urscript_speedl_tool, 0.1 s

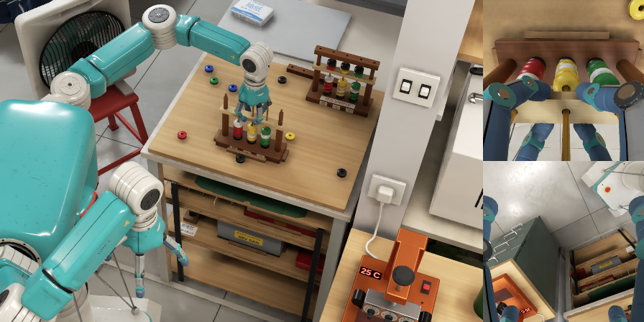R -150 1152 742, 0 100 0, 6 0 100, 126, tips 0 -73 123, 72 0 123, 0 72 123, -72 0 123. L 67 1456 1416, -2 100 0, 91 1 41, 31, tips 0 23 122, 23 0 123, 0 -21 123, -22 0 123. Base. Camera 2349, 2 76 65, 100 -3 0

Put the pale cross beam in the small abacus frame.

speedl(in_tool([0.000, 0.000, 0.000, 0.00, 0.00, 0.00]), a=5) # right
rq_move(0) # right
set_thumb([0.000, 0.000, 0.000]) # right
set_index([0.000, 0.000, 0.000]) # right
set_middle([0.000, 0.000, 0.000]) # right
set_ring([0.000, 0.000, 0.000]) # right
speedl(in_tool([0.000, 0.000, 0.000, 0.00, 0.00, 0.00]), a=5) # left
rq_move(188) # left
set_thumb([0.000, 0.034, 0.001]) # left
set_index([0.029, 0.000, 0.001]) # left
set_middle([0.000, -0.030, 0.002]) # left
set_ring([-0.030, 0.000, 0.001]) # left
set_base([0.000, 0.000, 0.00])
